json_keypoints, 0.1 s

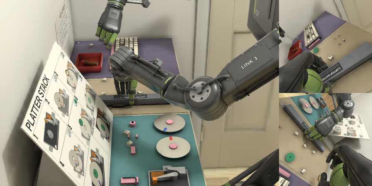R 555 -241 933, 35 -1 -94, 4 100 0, 16, tips 17 25 106, 17 69 108, 7 43 74, -10 40 66, -22 39 59. L 479 -77 822, -1 -2 -100, 4 100 -2, 26, tips 15 -25 124, 21 -66 125, 4 -67 125, -13 -67 121, -27 -64 109. Base. Camera 489 1059 1523, -3 -86 -52, -100 5 -3
{"right": {"points": [513.4, -239.5, 1045.9, 554.4, -258.7, 933.3, 555.8, -223.0, 933.4], "thumb": [16.8, 25.2, 106.3], "index": [17.0, 68.7, 108.0], "middle": [6.5, 43.3, 73.8], "ring": [-9.7, 40.2, 65.7], "little": [-21.6, 39.0, 59.4]}, "left": {"points": [480.8, -74.7, 941.9, 480.1, -53.7, 821.5, 478.4, -99.9, 822.4], "thumb": [15.1, -25.4, 124.2], "index": [20.7, -66.4, 125.2], "middle": [4.1, -66.9, 125.1], "ring": [-12.7, -67.2, 121.3], "little": [-27.4, -63.9, 109.4]}, "base": [0.0, 0.0, 0.000]}

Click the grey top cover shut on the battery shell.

{"right": {"points": [513.7, -239.5, 1045.8, 554.6, -258.7, 933.2, 556.1, -223.0, 933.3], "thumb": [16.9, 24.8, 106.3], "index": [16.9, 68.6, 108.0], "middle": [6.6, 43.1, 73.6], "ring": [-9.7, 40.2, 65.8], "little": [-20.6, 38.9, 59.1]}, "left": {"points": [480.0, -73.9, 931.9, 478.8, -60.6, 811.7, 477.6, -91.5, 812.3], "thumb": [18.1, -60.7, 110.3], "index": [20.0, -48.6, 119.4], "middle": [4.2, -58.0, 122.1], "ring": [-12.1, -64.6, 121.0], "little": [-27.5, -63.9, 109.5]}, "base": [-0.1, 0.0, 0.000]}
